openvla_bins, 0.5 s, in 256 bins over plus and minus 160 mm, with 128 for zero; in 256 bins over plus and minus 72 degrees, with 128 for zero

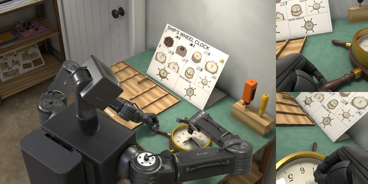R 232 177 1678, -19 71 67, 34 -60 73, 0, tips 14 41 103, 20 45 105, 5 36 102, -9 37 47, -18 35 42. L 85 174 1758, 43 83 35, -50 55 -67, 4, tips 14 -27 104, 13 -50 105, 6 -37 57, -8 -35 51, -18 -34 45. Base. Camera 2054, -1 -78 -63

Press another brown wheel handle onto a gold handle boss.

128 128 128 128 128 128 1 128 128 128 128 128 128 128 128 128 128 128 128 128 128 128 130 129 128 128 128 128 0 128 128 128 128 128 128 128 128 128 128 128 128 128 128 128 128 128 128
